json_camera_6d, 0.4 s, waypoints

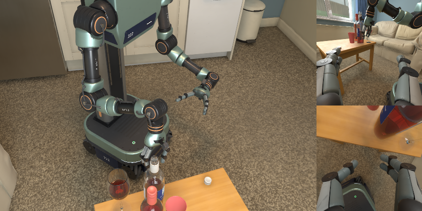R -12 229 1153, -1 91 41, -83 22 -51, 51, tips 0 -35 146, 12 33 147, -12 33 147. L 163 -2 1408, -52 57 -63, -85 -37 37, 126, tips 0 75 145, 12 -74 147, -12 -74 147. Camera 1543, 2 -73 -68
{"right": {"position": [-0.012, 0.229, 1.153], "rotation": [0.558, 0.346, -0.754, -0.830, 0.224, -0.511], "gripper": 0.051, "thumb": [0.000, -0.035, 0.146], "index": [0.012, 0.033, 0.147], "middle": [-0.012, 0.033, 0.147]}, "left": {"position": [0.163, -0.002, 1.408], "rotation": [0.024, -0.733, -0.680, -0.852, -0.372, 0.370], "gripper": 0.126, "thumb": [0.000, 0.075, 0.145], "index": [0.012, -0.074, 0.147], "middle": [-0.012, -0.074, 0.147]}}

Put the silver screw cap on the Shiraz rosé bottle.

{"right": {"position": [0.147, 0.271, 1.148], "rotation": [0.853, 0.232, -0.468, -0.512, 0.548, -0.661], "gripper": 0.048, "thumb": [0.000, -0.033, 0.145], "index": [0.012, 0.032, 0.146], "middle": [-0.012, 0.031, 0.146]}, "left": {"position": [0.163, -0.002, 1.408], "rotation": [0.025, -0.733, -0.680, -0.851, -0.372, 0.370], "gripper": 0.126, "thumb": [0.000, 0.075, 0.145], "index": [0.012, -0.074, 0.147], "middle": [-0.012, -0.074, 0.147]}}
